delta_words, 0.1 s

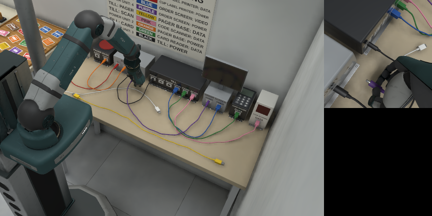R -76 1150 1218, -43 79 45, 69 60 -40, 0, tips 18 35 106, 19 55 107, 7 46 63. Base. Camera 2039, 5 74 67, 100 -6 0

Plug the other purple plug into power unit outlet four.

R right 9 down 7 away 16 tipnear 1 cw 3 tipleft 1 close 1t503517490i503482487m500499500 B500500500
